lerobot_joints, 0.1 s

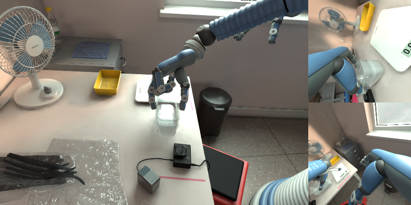R joints 142 25 32 117 56 12 -28, 673 -17 278, 0 73 -68, 96 -20 -21, 154, tips 26 -17 196, 37 167 199, 7 168 200, -22 168 194. L joints 112 -22 -26 69 -30 -57 55, 737 454 102, -52 51 -68, -71 -71 0, 56, tips 26 -18 198, 26 -129 200, 11 -71 104, -19 -68 92. Torso joints 167. Camera 341 956 672, 51 -55 -66, -70 -71 5
{"right_j1.pos": 141.7, "right_j2.pos": 25.0, "right_j3.pos": 32.4, "right_j4.pos": 117.0, "right_j5.pos": 56.3, "right_j6.pos": 11.5, "right_j7.pos": -27.9, "right_grip.pos": 100, "right_thumb_x.pos": 26.3, "right_thumb_y.pos": -17.3, "right_thumb_z.pos": 196.4, "right_index_x.pos": 37.1, "right_index_y.pos": 167.0, "right_index_z.pos": 198.5, "right_middle_x.pos": 7.0, "right_middle_y.pos": 167.8, "right_middle_z.pos": 199.6, "right_ring_x.pos": -22.1, "right_ring_y.pos": 168.4, "right_ring_z.pos": 193.7, "left_j1.pos": 111.5, "left_j2.pos": -21.5, "left_j3.pos": -25.8, "left_j4.pos": 68.9, "left_j5.pos": -29.7, "left_j6.pos": -56.8, "left_j7.pos": 55.5, "left_grip.pos": 37, "left_thumb_x.pos": 26.1, "left_thumb_y.pos": -17.8, "left_thumb_z.pos": 198.3, "left_index_x.pos": 26.3, "left_index_y.pos": -129.2, "left_index_z.pos": 200.0, "left_middle_x.pos": 10.6, "left_middle_y.pos": -70.8, "left_middle_z.pos": 104.4, "left_ring_x.pos": -19.1, "left_ring_y.pos": -67.7, "left_ring_z.pos": 92.3, "t1.pos": 167.3}

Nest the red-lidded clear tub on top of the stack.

{"right_j1.pos": 141.7, "right_j2.pos": 25.0, "right_j3.pos": 32.4, "right_j4.pos": 117.0, "right_j5.pos": 56.3, "right_j6.pos": 11.5, "right_j7.pos": -27.9, "right_grip.pos": 100, "right_thumb_x.pos": 26.3, "right_thumb_y.pos": -17.3, "right_thumb_z.pos": 196.4, "right_index_x.pos": 37.1, "right_index_y.pos": 167.0, "right_index_z.pos": 198.5, "right_middle_x.pos": 7.0, "right_middle_y.pos": 167.8, "right_middle_z.pos": 199.6, "right_ring_x.pos": -22.1, "right_ring_y.pos": 168.4, "right_ring_z.pos": 193.7, "left_j1.pos": 111.6, "left_j2.pos": -21.6, "left_j3.pos": -25.8, "left_j4.pos": 69.0, "left_j5.pos": -29.7, "left_j6.pos": -56.8, "left_j7.pos": 55.5, "left_grip.pos": 41, "left_thumb_x.pos": 26.1, "left_thumb_y.pos": -12.8, "left_thumb_z.pos": 198.3, "left_index_x.pos": 26.3, "left_index_y.pos": -133.2, "left_index_z.pos": 200.0, "left_middle_x.pos": 10.6, "left_middle_y.pos": -70.3, "left_middle_z.pos": 104.9, "left_ring_x.pos": -19.2, "left_ring_y.pos": -67.8, "left_ring_z.pos": 92.2, "t1.pos": 167.3}
